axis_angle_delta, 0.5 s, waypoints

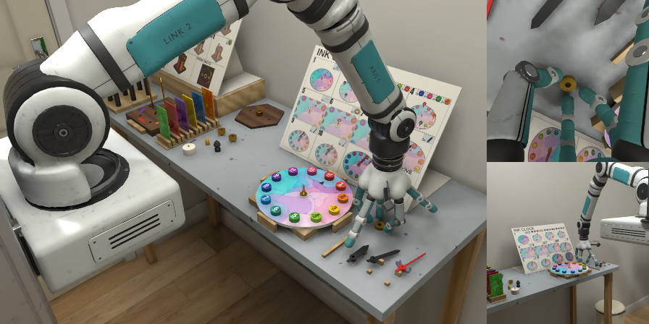R 623 -116 21, 0 0 -100, 23 97 0, 31, tips 0 -24 147, 108 -35 133, 14 19 146, -14 19 147, -112 -36 130. Base. Camera -62 -584 721, 48 68 -55, 79 -61 -7

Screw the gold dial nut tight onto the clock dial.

position: 0.0 0.1 -0.2; rotation: -0.22 -0.97 -0.07 0.1; gripper: 2.1; thumb: 0.0 0.5 0.0; index: 0.4 -0.1 -0.4; middle: -0.2 -0.4 0.0; ring: 0.3 -0.4 0.0; little: -0.1 0.0 -0.1
